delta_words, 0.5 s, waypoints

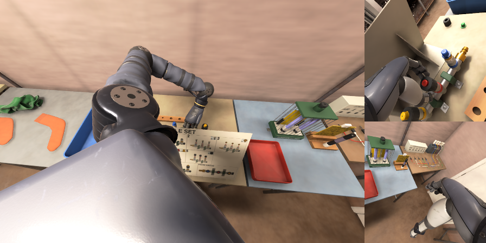R 550 196 -130, 0 100 0, 83 0 55, 96, tips 15 -12 123, 21 106 124, 4 106 125, -13 107 122, -28 104 102. L 44 610 358, -1 100 0, 55 0 84, 37, tips 15 -21 124, 24 -73 125, 6 -73 125, -10 -41 64, -22 -40 57. Base. Head 57 58. Camera 734, 0 85 53, 100 0 0

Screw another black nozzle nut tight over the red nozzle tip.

R right 0t500500500 L up 1 ccw 58 close 1t500500500m500500500r500501502l501500502 B500500500
